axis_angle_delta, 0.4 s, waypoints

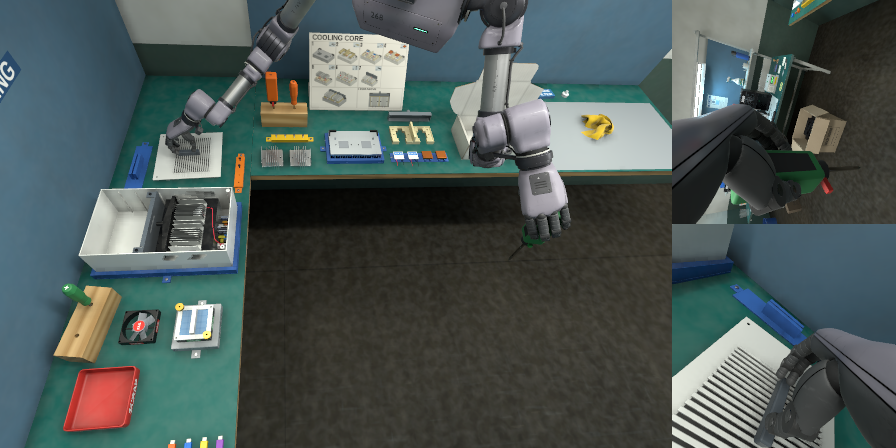R 357 -644 47, 0 1 -100, 54 -84 -1, 42, tips 13 15 124, 23 72 125, 5 71 124, -13 73 122, -34 73 109. L 453 467 459, -15 55 -82, -97 -25 0, 35, tips 14 -22 124, 23 -72 126, 5 -72 125, -13 -72 122, -33 -68 109. Base. Camera 1031 199 1067, -52 -16 -84, -41 91 8

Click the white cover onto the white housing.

right position: -0.7 0.6 -1.6; rotation: -0.73 -0.36 -0.58 0.9; gripper: 0.0; thumb: 0.6 4.5 -1.6; index: -0.2 -2.1 -0.6; middle: 0.0 -1.0 -0.2; ring: 0.0 -0.3 0.0; little: 0.0 -0.3 0.0
left position: -0.1 0.2 0.2; rotation: 0.97 0.25 -0.02 0.2; gripper: 2.0; thumb: 0.8 -5.2 -2.8; index: -0.3 3.1 -1.1; middle: 0.0 1.7 -0.5; ring: 0.1 0.7 -0.1; little: -0.2 0.3 0.0
base: 0.0 0.0 0.0
